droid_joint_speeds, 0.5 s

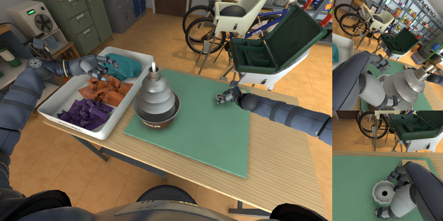R joints 61 54 -90 88 21 -33 120, 642 -282 39, 32 47 -82, 83 -56 0, 46, tips 15 5 124, 15 88 126, 6 43 74, -10 40 66, -22 39 59. L joints 29 52 -15 89 120 -64 15, 539 239 281, -24 -92 -32, -97 26 -1, 60, tips 15 -9 124, 24 -84 126, 6 -84 125, -10 -40 66, -22 -39 59. Torso joints 727. Base. Camera 122 4 628, 58 3 -82, 5 -100 0

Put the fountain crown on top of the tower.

[0.00, 0.00, 0.00, 0.00, 0.00, 0.00, 0.00, 0.60, 0.000, 0.012, 0.000, 0.000, -0.011, 0.000, 0.000, 0.000, 0.000, 0.000, 0.000, 0.000, 0.000, 0.000, 0.000, 0.00, 0.00, 0.00, 0.00, 0.00, 0.00, 0.00, 0.37, 0.000, 0.000, 0.000, 0.000, 0.000, 0.000, 0.000, 0.000, 0.000, 0.000, 0.000, 0.000, 0.000, 0.000, 0.000, 0.000, 0.000, 0.000, 0.000]
